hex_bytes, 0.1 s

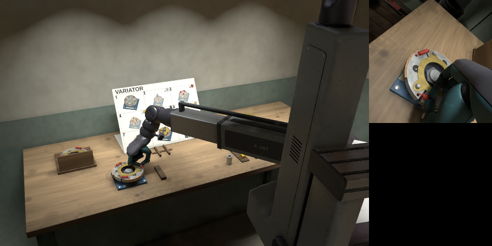R -164 779 1115, 17 98 4, -92 17 -34, 0, tips 18 37 104, 19 55 104, 6 33 76, -8 29 68, -17 30 61. Base. Camera 1674, 1 46 89, 100 -2 0

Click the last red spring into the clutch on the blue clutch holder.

800805819800800800FFF7FF81B7EC8087DD7EF800800800800800800800800800800800800
